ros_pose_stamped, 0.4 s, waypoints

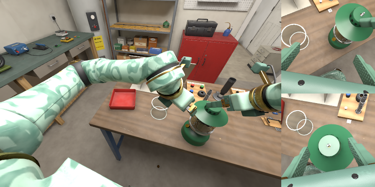R 475 -153 1140, 49 31 -81, 54 -84 0, 79. L 414 -5 1149, 47 -31 -83, -56 -83 -1, 110. Base. Head 21 45. Camera 119 30 1451, 66 26 -70, 37 -93 0
right_pose: {position: {x: 0.4749, y: -0.1533, z: 1.1395}, orientation: {x: -0.915, y: -0.265, z: -0.293, w: 0.087}}
right_gripper: {position: 0.0792}
left_pose: {position: {x: 0.4142, y: -0.0050, z: 1.1492}, orientation: {x: 0.914, y: -0.279, z: 0.284, w: 0.083}}
left_gripper: {position: 0.1100}
base: {forward: 0.0000, left: 0.0000, turn_left: 0.000}
head: {pan: 0.374, tilt: 0.777}

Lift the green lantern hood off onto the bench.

right_pose: {position: {x: 0.4865, y: -0.1459, z: 1.1042}, orientation: {x: -0.915, y: -0.266, z: -0.293, w: 0.083}}
right_gripper: {position: 0.0762}
left_pose: {position: {x: 0.4143, y: -0.0048, z: 1.1492}, orientation: {x: 0.914, y: -0.279, z: 0.283, w: 0.084}}
base: {forward: 0.0000, left: 0.0001, turn_left: 0.000}
